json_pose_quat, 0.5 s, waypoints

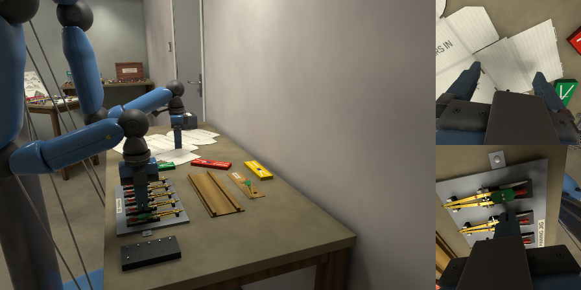R 301 -201 38, 0 0 -100, -98 -20 0, 3. L 399 287 57, 0 0 -100, 0 -100 0, 94. Base. Camera 420 -941 441, 11 94 -31, 99 -13 -2
{"right": {"position": [0.301, -0.201, 0.038], "rotation": [0.001, -0.775, 0.632, 0.000], "gripper": 0.003}, "left": {"position": [0.399, 0.287, 0.057], "rotation": [0.000, 1.000, 0.000, 0.000], "gripper": 0.094}, "base": [0.000, 0.000, 0.000]}

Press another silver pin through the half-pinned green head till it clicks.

{"right": {"position": [0.301, -0.201, 0.039], "rotation": [0.002, -0.775, 0.632, 0.000], "gripper": 0.018}, "left": {"position": [0.400, 0.287, 0.057]}}
